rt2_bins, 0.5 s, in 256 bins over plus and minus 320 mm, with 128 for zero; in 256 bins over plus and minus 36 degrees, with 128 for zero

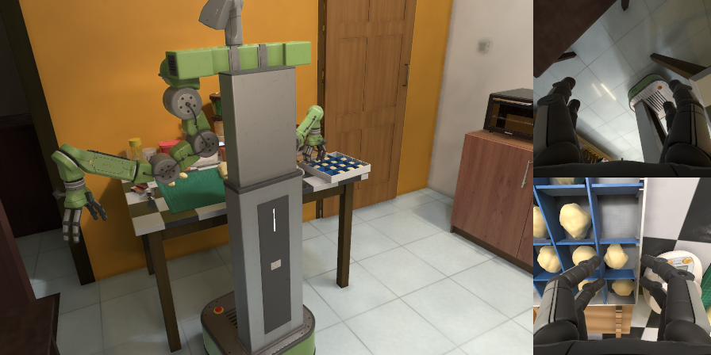R 246 -560 68, 0 0 -100, 3 100 0, 55, tips 19 -37 148, 18 34 148, -18 34 148, -18 -35 148. L 103 587 138, 0 0 -100, 69 -72 0, 126, tips 18 74 147, 18 -74 147, -18 -74 147, -18 74 147. Base. Camera -1162 665 754, 77 -50 -39, -56 -83 -4

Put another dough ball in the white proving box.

0 158 169 137 128 128 155 83 128 127 128 128 129 128 128 129 128 128 127 128 128 128 128 128 128 128 0 128 128 128 128 128 128 128 128 128 128 128 128 128 128 128
